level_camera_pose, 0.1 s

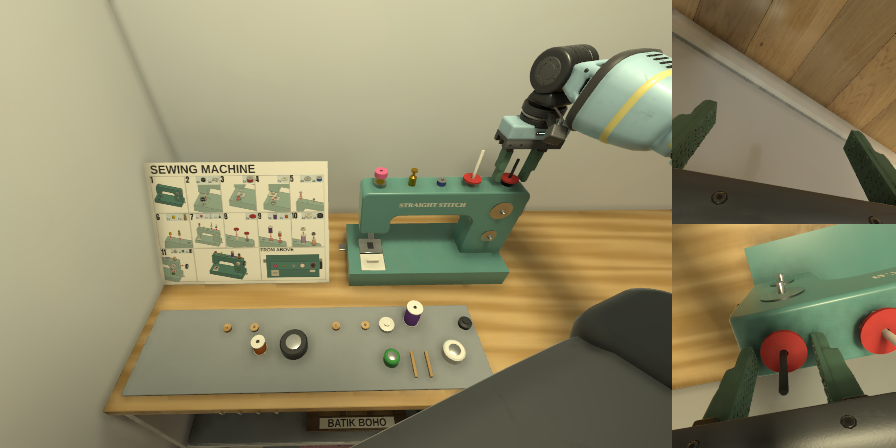R 375 352 531, -1 100 0, -100 -1 -2, 47. L -318 1017 -243, -12 99 -2, 37 3 -93, 110. Base. Head -22 43. Camera 1389, 0 68 73, 100 0 0
R594588383499600500400499498047 L420754189488599498537503407110 B500500500 E500500

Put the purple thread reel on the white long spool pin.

R594585383
